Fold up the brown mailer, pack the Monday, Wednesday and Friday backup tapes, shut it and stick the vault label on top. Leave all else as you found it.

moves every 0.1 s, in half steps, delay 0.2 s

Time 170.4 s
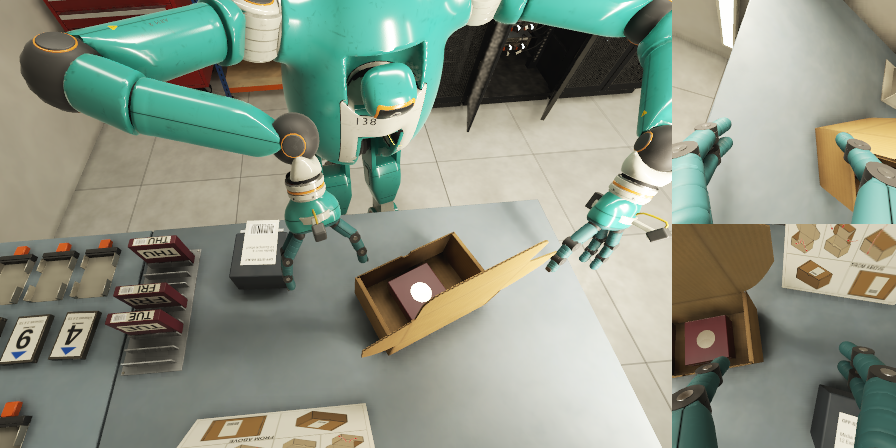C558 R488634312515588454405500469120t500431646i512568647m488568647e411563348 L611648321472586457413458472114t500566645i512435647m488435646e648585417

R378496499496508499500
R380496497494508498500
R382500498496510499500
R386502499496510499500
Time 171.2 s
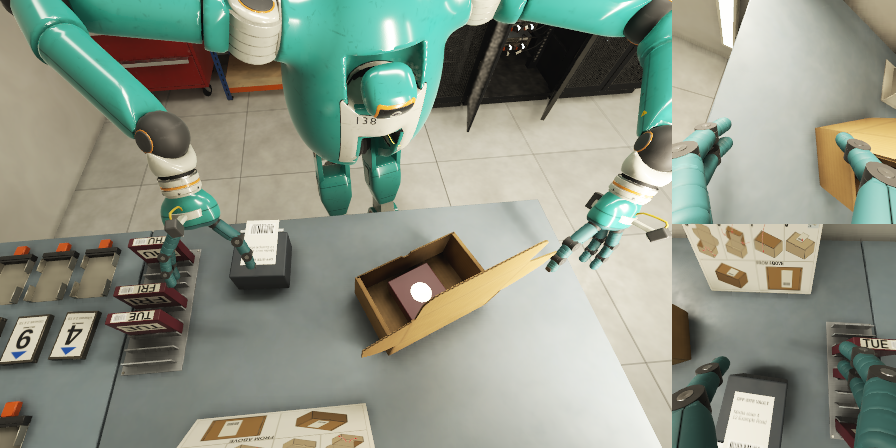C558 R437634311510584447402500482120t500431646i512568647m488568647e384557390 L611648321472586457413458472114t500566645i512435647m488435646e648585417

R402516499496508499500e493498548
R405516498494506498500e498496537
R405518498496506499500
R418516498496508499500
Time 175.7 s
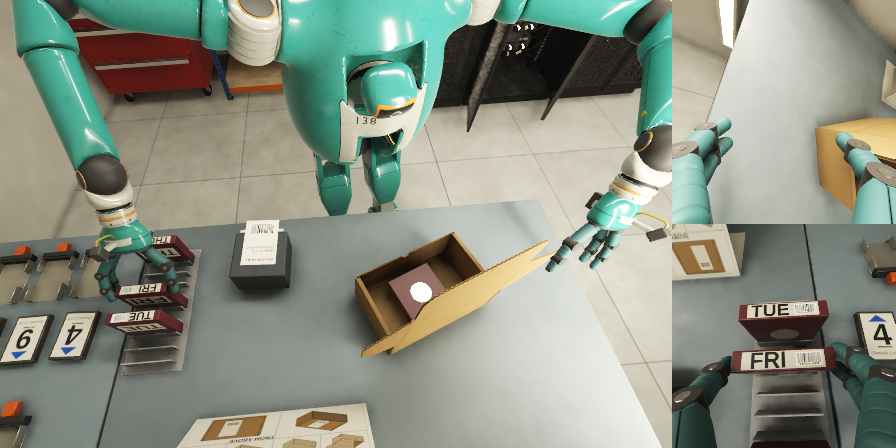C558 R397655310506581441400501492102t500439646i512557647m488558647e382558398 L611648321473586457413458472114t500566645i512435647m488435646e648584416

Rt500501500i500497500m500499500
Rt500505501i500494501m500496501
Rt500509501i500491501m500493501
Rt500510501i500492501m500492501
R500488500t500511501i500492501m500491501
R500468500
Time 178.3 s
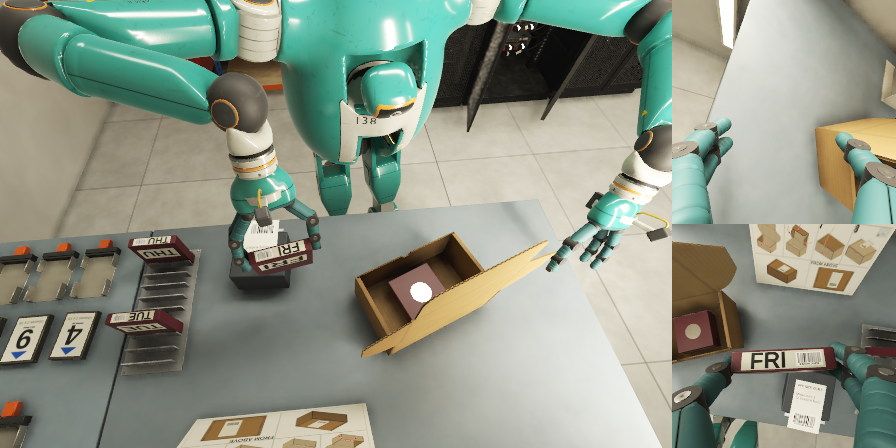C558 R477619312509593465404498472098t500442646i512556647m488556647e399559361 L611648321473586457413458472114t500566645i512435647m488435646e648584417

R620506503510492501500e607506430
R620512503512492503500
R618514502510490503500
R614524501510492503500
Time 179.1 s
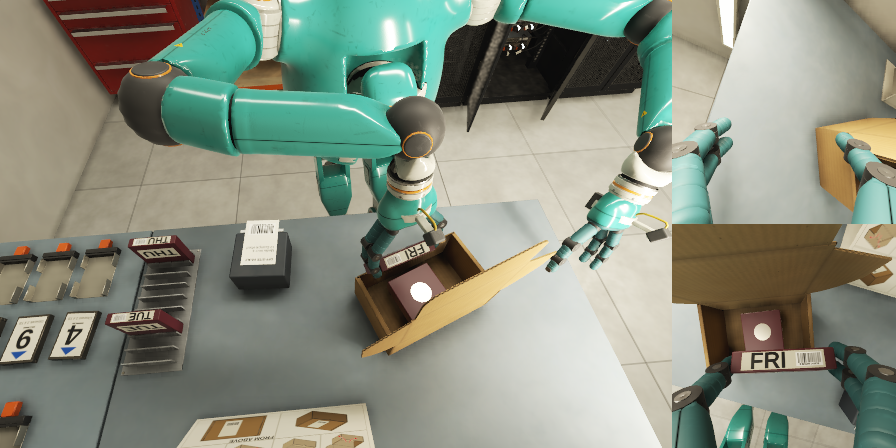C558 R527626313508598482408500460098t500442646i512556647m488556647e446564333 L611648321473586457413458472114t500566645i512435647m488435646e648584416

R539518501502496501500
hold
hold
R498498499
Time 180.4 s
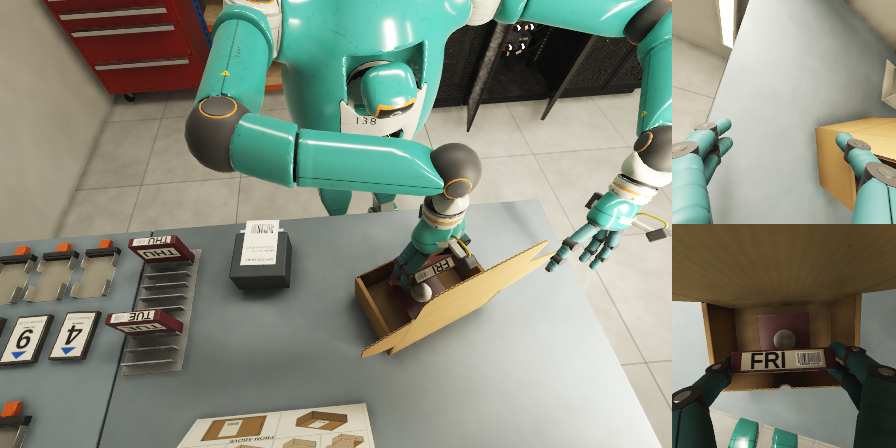C558 R539643314507599486410500457098t500442646i512556647m488556647e462575331 L611649321473586457413458472114t500566645i512435647m488435646e648585416

R511538476478500490500
R513538475473500486500
R510538478473500486500
R508540486478500490500
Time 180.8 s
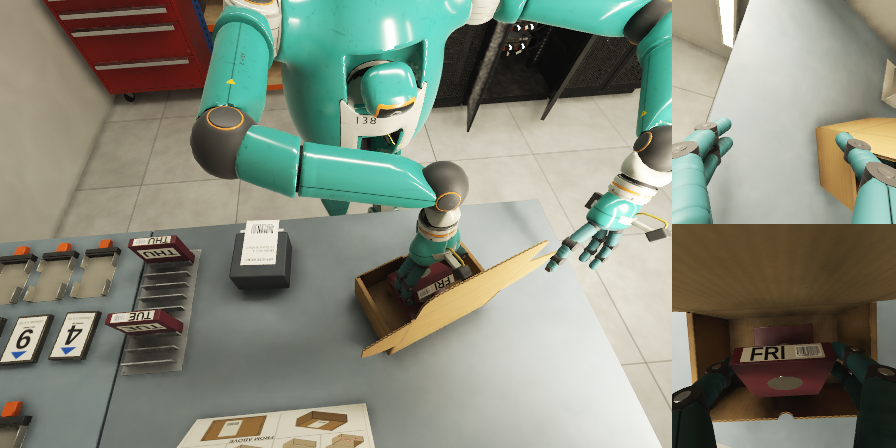C558 R541651309512596475410500457098t500442646i512556647m488556647e462579331 L611649321472586457413458472114t500566645i512435647m488435646e647585416

R504542493484500491500
R503538497486500492500
R501532498487500494500
R500518500493500496500
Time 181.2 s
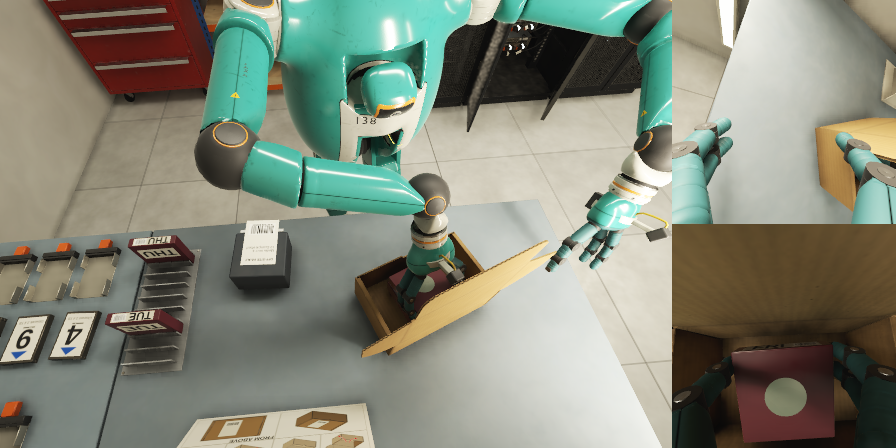C558 R543660306520590460410500457098t500441646i512556647m488556647e461585331 L611648321473586457413458472114t500566645i512435647m488435646e648584417

hold
hold
hold
Rt500508501i500495500m500493501
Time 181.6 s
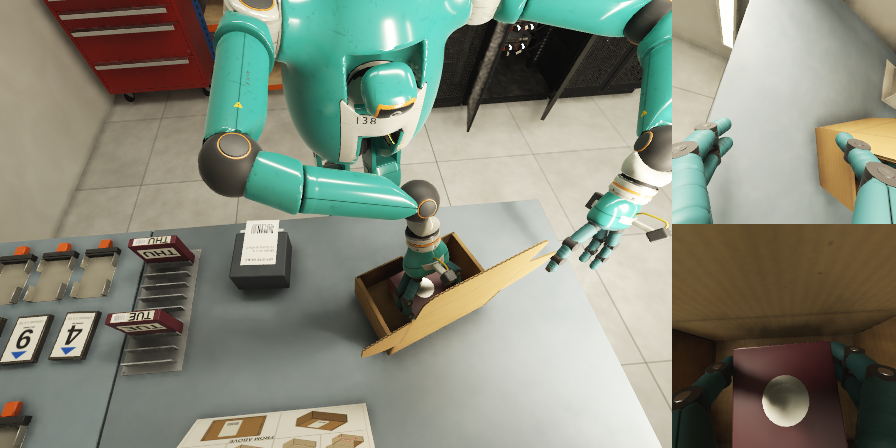C558 R543664305522587455410501457098t500441646i512556647m488556647e460588331 L611648321473586457413458472114t500566645i512435647m488435646e648584417

Rt500503500i500498500m500498500
Rt500499500i500501500m500501500
Rt500498500i500502500m500502500
Rt500497500i500503500m500503500
Rt500496500i500504500m500504500
Rt500495500i500506500m500506500
Ri500505500
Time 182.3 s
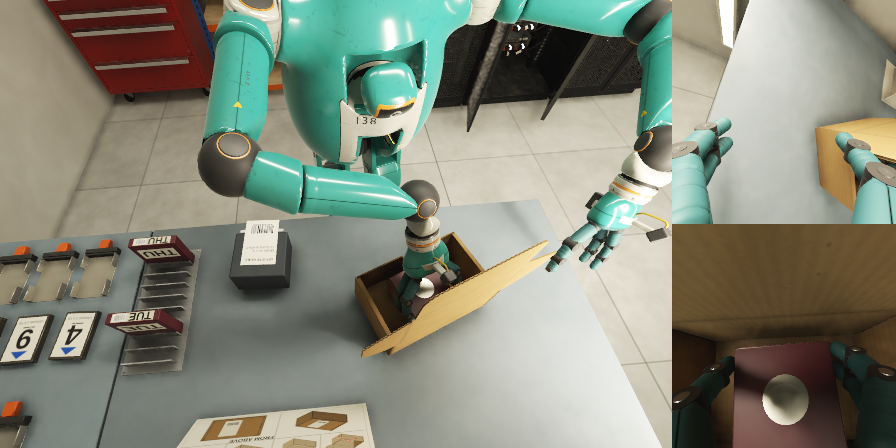C558 R543664305522587455410501457102t500439646i512558647m488559647e460588331 L611648321473586457413458472114t500566645i512435647m488435646e648584417

Ri500504500
hold
R500496500
R496478505m500501500
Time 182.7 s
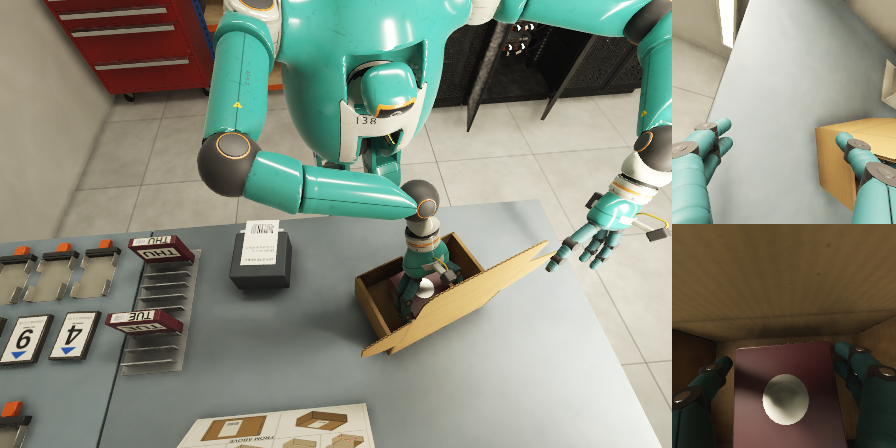C558 R543664305522587455410501457113t500434646i512564647m488564647e460588331 L611648321473586457413458472114t500566645i512435647m488435646e648584417

R493454510
R489434516
R479428517502502499500
R445450511512504495500e434458504
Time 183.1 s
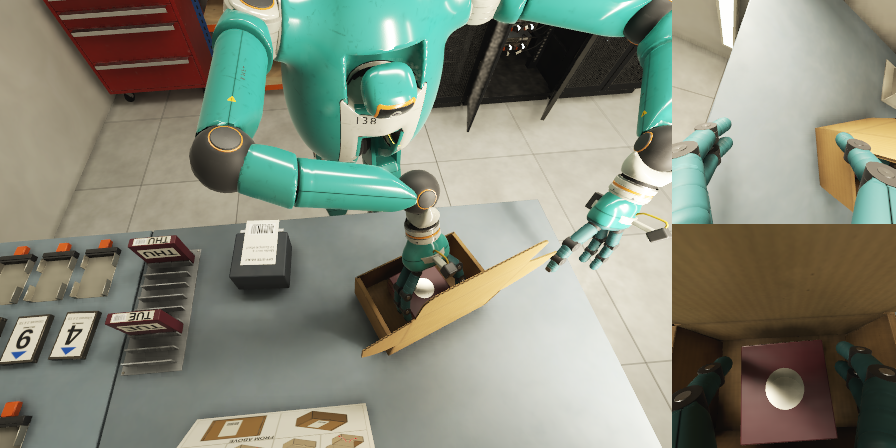C558 R542657307522586455410501457114t500434646i512565647m488565647e459585331 L611648321472586457413458472114t500566645i512435647m488435646e648584417

R409476505521504491500
R394498501526504489500
R400514501529506487500
R429540501528506483500
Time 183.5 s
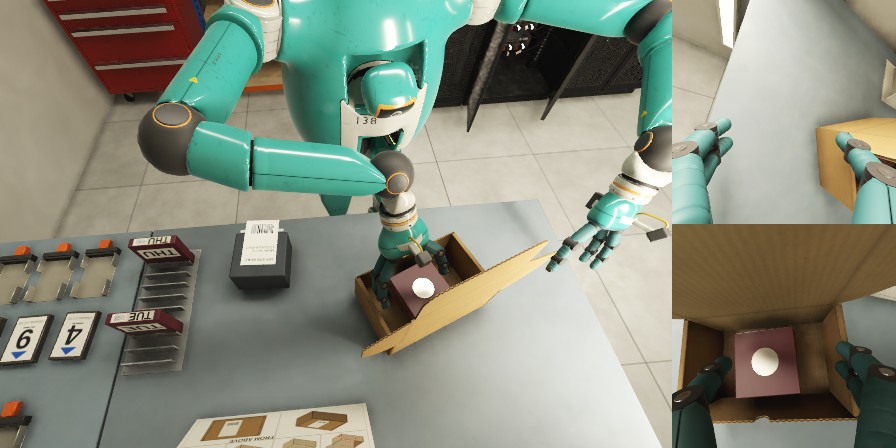C558 R528648309526590464409509459114t500434646i512565647m488565647e445577332 L611649321472586457413458472114t500566645i512435647m488435646e648584417

R460564501524508480500
R482568499516506486500
R492556498509504490500
R498542499
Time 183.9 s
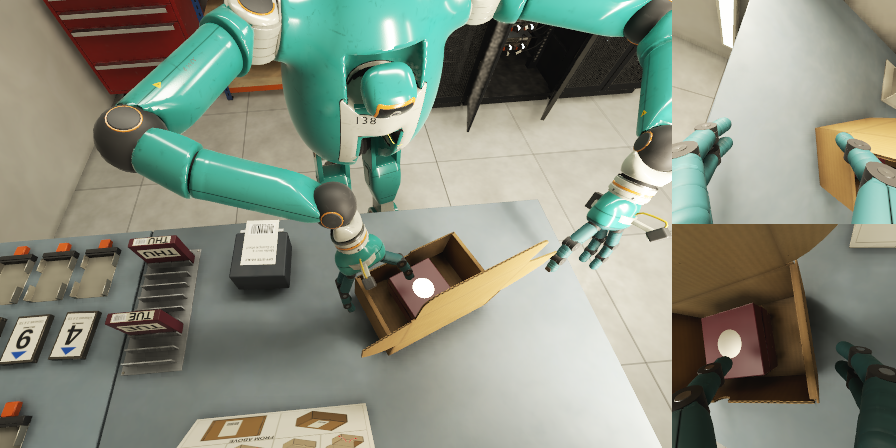C558 R515658310536591479410528468114t500434646i512565647m488565647e426581338 L611648321472586457413458472114t500566645i512435647m488435646e648584417

R499532502e504512499
R500518500
Rt500501500i500500499
hold
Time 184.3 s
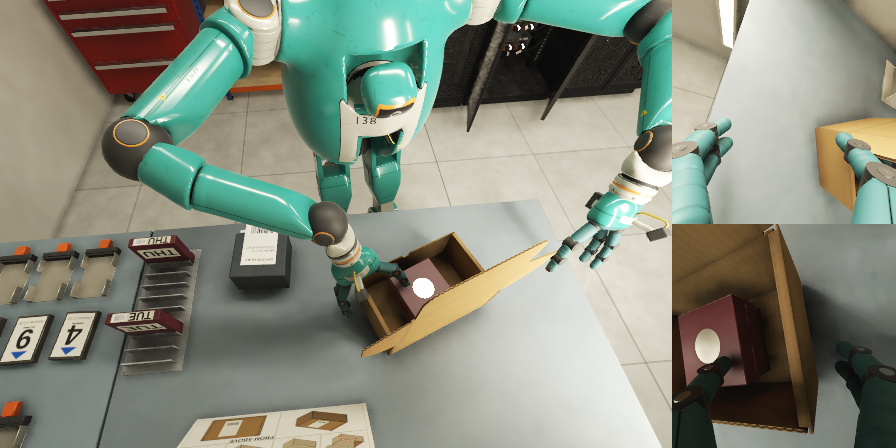C558 R515666309539590481410532469115t500433645i512565647m488565647e425587338 L611648321473586457413458472114t500566645i512435647m488435646e648584417

hold
Rt500503501
Rt500504501
L499500498
Rt500505501 L488506484499502504500
L475514470500502506500
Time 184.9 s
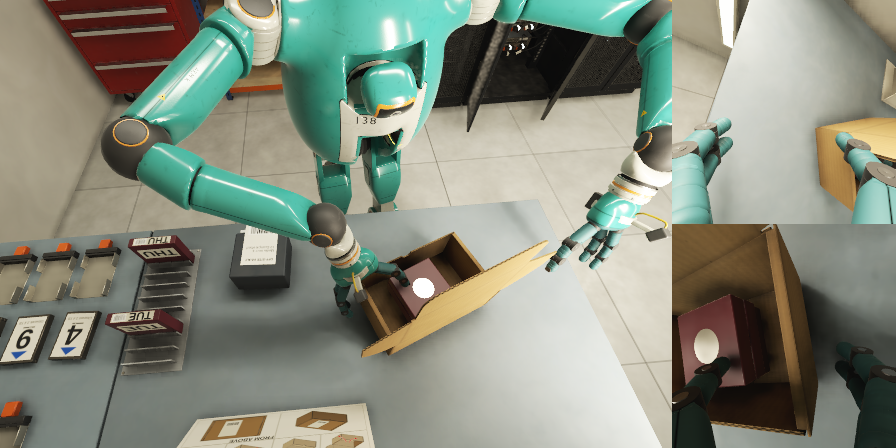C558 R515666309540590481411533469116t500432645i512565646m488565647e424587338 L610649321473586457413458472114t500566645i512435647m488435646e647584416

Rt500505502 L461516470502502509500
L452514480502502507500
L454510510500500506500
Rt500505502 L461508537499500504500
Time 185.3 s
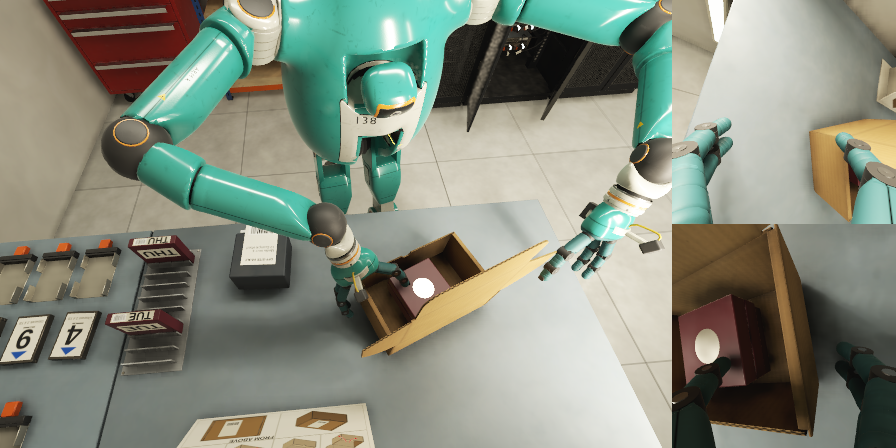C558 R515666309540590481411533469115t500432645i512565646m488565647e424587338 L605651317468585458415455473114t500566645i512435647m488435646e645588411

Rt500506502 L460504547499500504500
L449500542501502502500
L435500525501502502500
Rt500505501 L427500508
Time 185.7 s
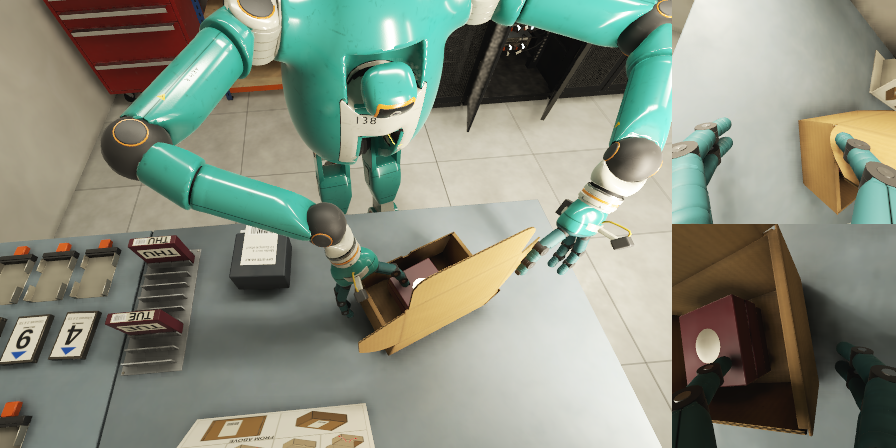C558 R515666309540590481411533469115t500433646i512565646m488565647e424587338 L596653322466584458416452473113t500565646i512435647m488435646e646588413

L427502488499502504500t500504499
L433502466497504503500
Rt500505501 L450502450495504503500t500505499
L466502443495502503500t500505499
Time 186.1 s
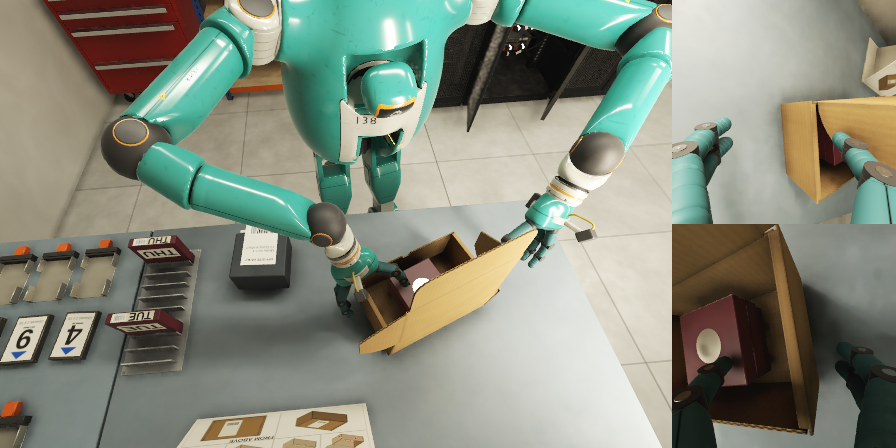C558 R515666310540590481411533469114t500434646i512565646m488565647e424587338 L582653325464583458417451473111t500563646i512435647m488435646e644590409

L485502444497500503500e474508461
L497500453t500503499
Rt500506501 L502500471
hold
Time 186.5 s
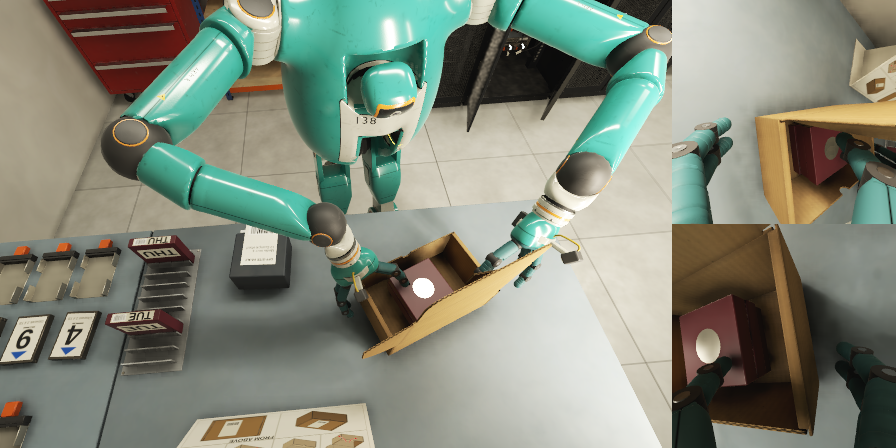C558 R515666310540590481411533469114t500433645i512565646m488565647e424587338 L575653314461581457418448476115t500567645i512435647m488435646e638593400

hold
hold
R494486500499496502500 L489498516499496496500t500500499
R486464498501494498500 L478498533500490492500t500499500
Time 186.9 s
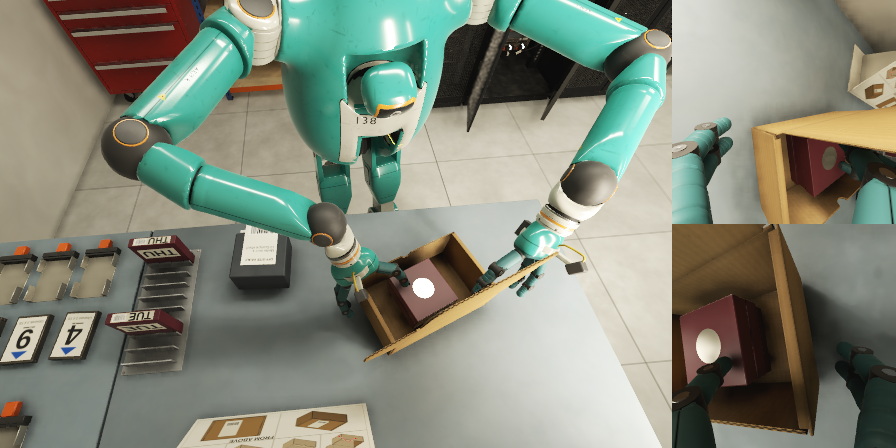C558 R515666310540590481411533469114t500434645i512565646m488565647e424587338 L575653310461581457418448476116t500568645i512435647m488435646e636593398

R473444492500492494500t500502501 L469498550503488490500
R457440484498488493500t500497500 L463502556503486488500
R428456467499488496500t500496499 L458512555506482485500t500499501
R408474451501488496500t500496499 L454524552508478486500
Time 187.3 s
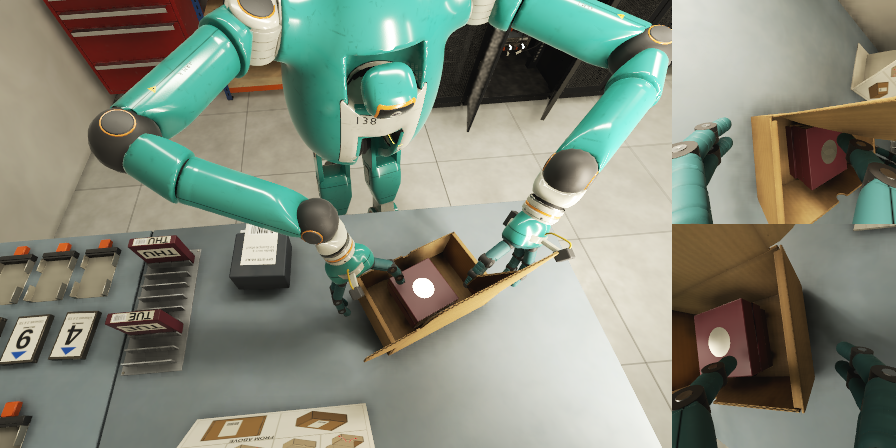C558 R512659309543589483413535466109t500439646i512565646m488565647e420583340 L571653316467583455417452472115t500567645i512435647m488435646e637591399

R400484441501486496500 L452532547511478484500
R407482432499486498500 L455534541513478485500
R434486419499488498500 L469534529509484490500e466518465
R461488404499490498500 L483536516504492495500e480516482
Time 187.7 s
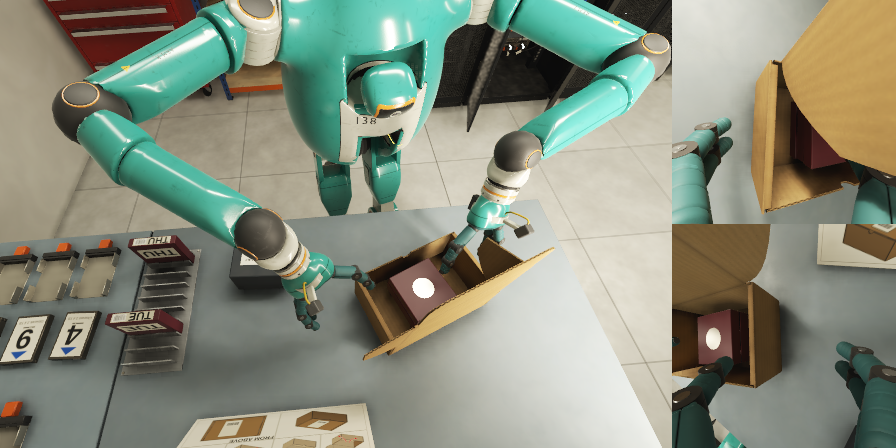C558 R494652299547587486418538458113t500434646i512565646m488565647e408579348 L562657328483588456418463457114t500566646i512435647m488435646e633594394

R481492399498490499500 L494534507
R490490397498492499500 L499528502
R507496410502494499500 L502518501
R524500424504496499500
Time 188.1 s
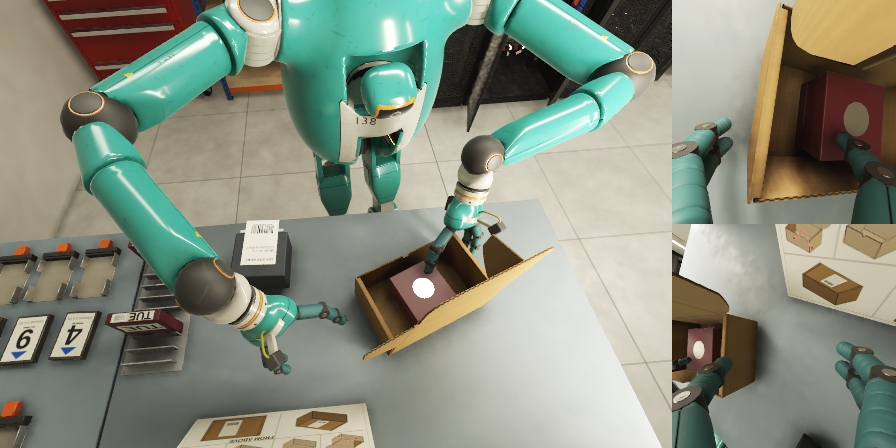C558 R484649280550586489422539451114t500434645i512565646m488565647e412582345 L558664332491590458419469450114t500566646i512435647m488435646e628598389

R531504440504498499500 Lt500497501
R529502456504500499500 Lt500496501
R515502477 Lt500495501
hold
